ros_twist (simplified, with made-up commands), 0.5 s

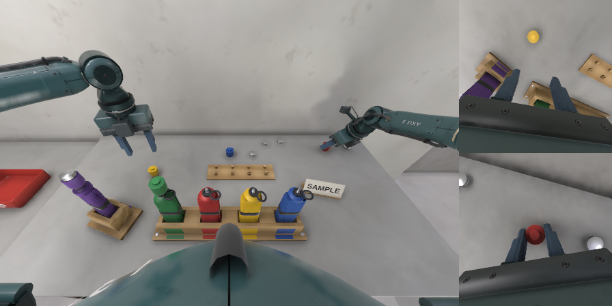R 624 -409 30, 39 23 -89, 50 -87 0, 30. L 450 249 175, -1 0 -100, 24 -97 0, 54. Base. Head 0 45. Camera 111 0 498, 71 0 -71, 0 -100 0

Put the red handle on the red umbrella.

right_twist: {linear: {x: -0.071, y: 0.103, z: 0.146}, angular: {x: -0.10, y: 0.08, z: 0.38}}
right_gripper: {position: 0.000}
left_twist: {linear: {x: 0.076, y: 0.053, z: -0.184}, angular: {x: 0.00, y: 0.00, z: 0.47}}
left_gripper: {position: 0.054}
cmd_vel: {linear: {x: 0.000, y: 0.000}, angular: {z: 0.000}}
head: {pan: 0.00, tilt: 0.00}
